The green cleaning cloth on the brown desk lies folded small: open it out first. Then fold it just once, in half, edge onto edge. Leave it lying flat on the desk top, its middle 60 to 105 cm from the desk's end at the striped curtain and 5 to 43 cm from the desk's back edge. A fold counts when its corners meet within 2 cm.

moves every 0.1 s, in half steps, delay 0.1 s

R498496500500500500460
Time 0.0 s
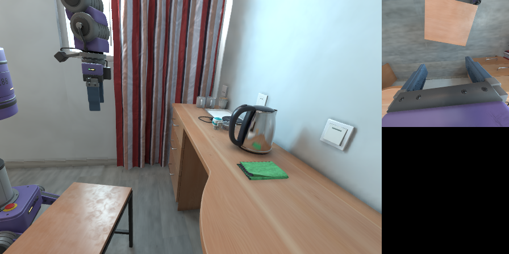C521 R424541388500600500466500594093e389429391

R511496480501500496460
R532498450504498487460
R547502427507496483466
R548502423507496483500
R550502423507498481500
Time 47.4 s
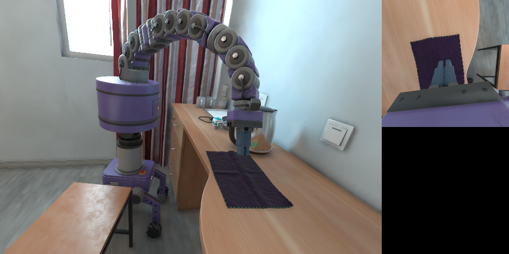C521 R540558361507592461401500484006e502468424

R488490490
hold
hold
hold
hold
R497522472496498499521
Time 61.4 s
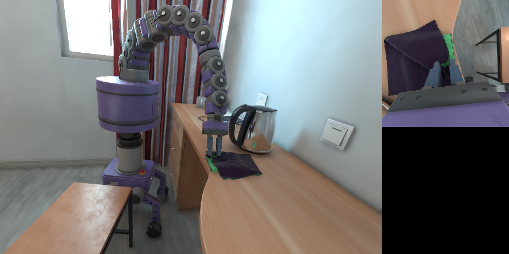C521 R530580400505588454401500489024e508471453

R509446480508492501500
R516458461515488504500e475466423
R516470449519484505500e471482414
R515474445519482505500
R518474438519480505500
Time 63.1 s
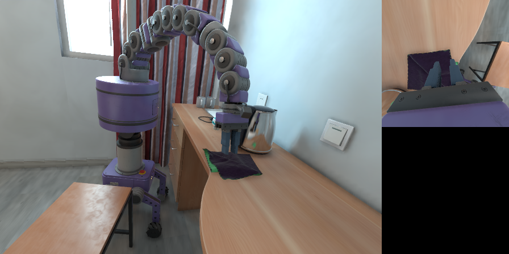C521 R537565377507598481406500465024e500466424

R498498500
hold
hold
R497530482499500492500
R496564466498498486500
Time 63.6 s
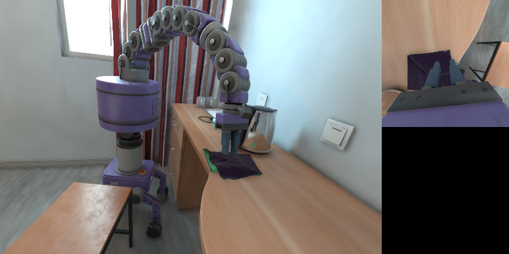C521 R537571374511598481407503464024e499469422

R493574471498498488500
R495560485
R497534496
hold
hold
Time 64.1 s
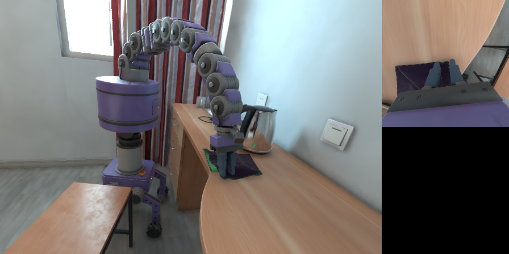C521 R536582371515597480407507464024e498480418

hold
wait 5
R498494502
hold
hold
hold
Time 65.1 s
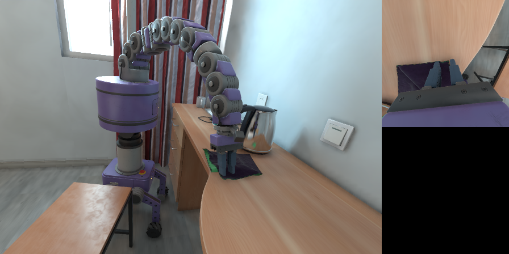C521 R536581371515597480407507464024e498480418

R498512500
R498524500
R498524502
R498516502
hold
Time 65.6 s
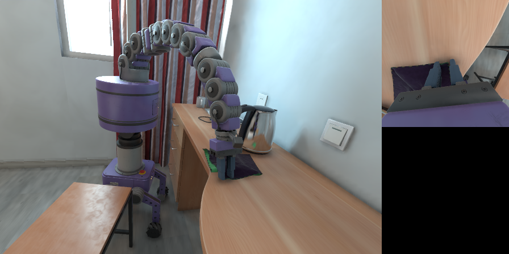C521 R536587371515597480407507464024e499484418

hold
hold
hold
R498500502
hold
R498500500
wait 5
R498498502
hold
hold
R498498500500500500497
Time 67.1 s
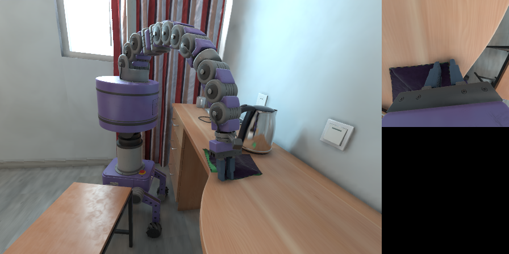C521 R536587371515597480407507464024e499484418

hold
R498498500500500500497
hold
R498498502500500500497
hold
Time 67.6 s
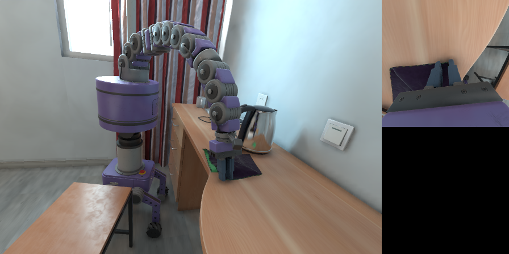C521 R536587371515597480407507464016e499484418

R498498500500500500497
hold
R498500502500500500497
hold
R498498502498500500497
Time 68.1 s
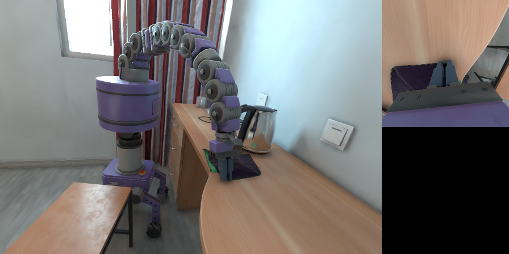C521 R536587371515597481407507464010e499485418

hold
R498500500500500500497
hold
hold
hold
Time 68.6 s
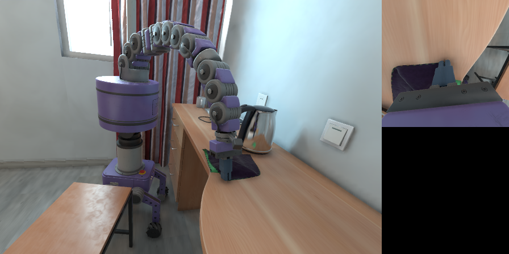C521 R536587371515597480407507464003e499484418

hold
R496500501500500500507
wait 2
R501490504
R504476510
R506462511
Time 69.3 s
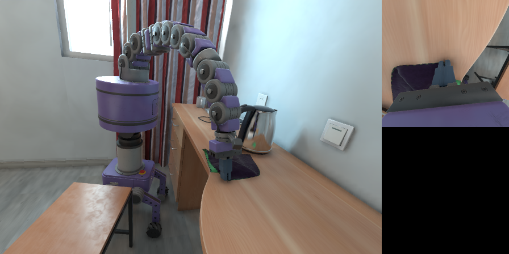C521 R536586371515597481407507464004e499483418

R506458511
R506466509
R501482506
hold
hold
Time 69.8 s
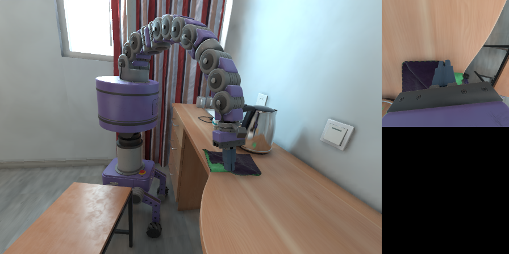C521 R538579373515597480407507464004e499477420

R498496502
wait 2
R513468514508506499500
R527442530515510495500
R538440546519512495500
R546456555522514496500
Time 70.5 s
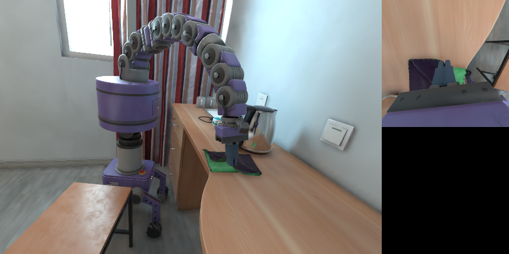C521 R542571377516598487406512469004e500472422

R549476563522512496500
R548494569522512496500
R547506565519512495500
R542516560519512495500
R537522553517510495500
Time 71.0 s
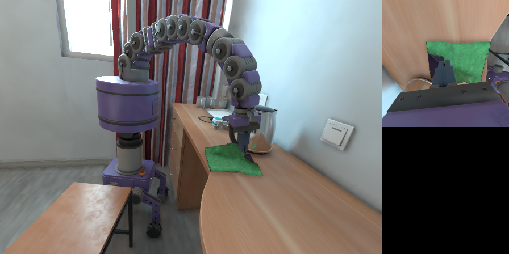C521 R556570396519598505403520485004e507475426

R532526545513508496500
R524532536510506498500
R517534528508506499500
R514534524508506497500
R513528520506504497500
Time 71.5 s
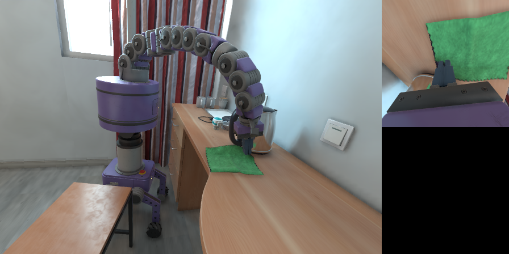C521 R563579404521597513403523493004e511484428

R506516511
R501504506
hold
hold
hold
hold
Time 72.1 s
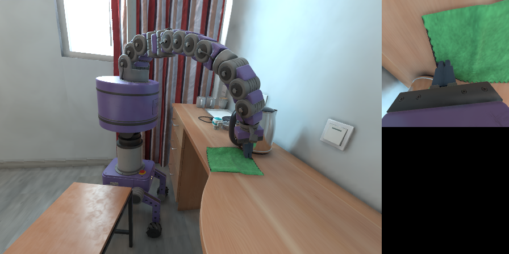C521 R564582406522596515403523494004e512487429

R496498503500500500540
R498498502500500500540
R498496500500500500540
R498496500500500500540
R498496502500500500540
R498498502500500500540
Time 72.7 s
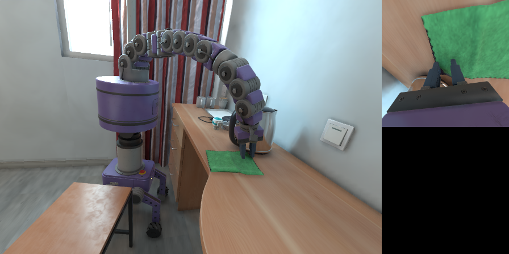C521 R564582406522596515403523494037e512487428

R498496502500500500540
R498496502500500500540
hold
hold
hold
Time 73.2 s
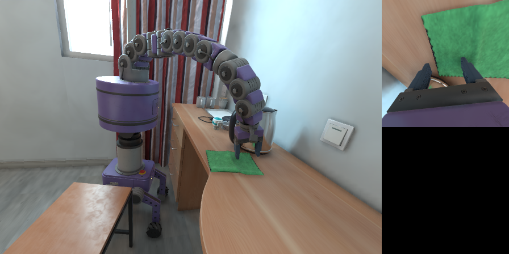C521 R564582406522596515403523494082e512487428

hold
hold
hold
R496492501
R496466499
R493438493499500504500
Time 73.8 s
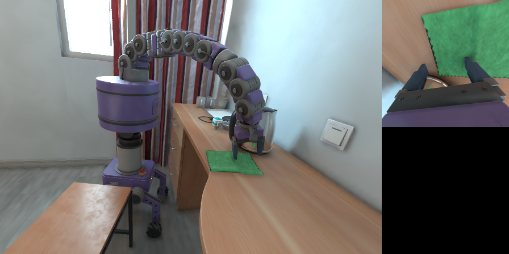C521 R564578406522596515403523494090e512485428

R478426475496502515500
R462428458492504526500
R454426453489504528500
R453420459484504525500
R455414475480504515500e498436525
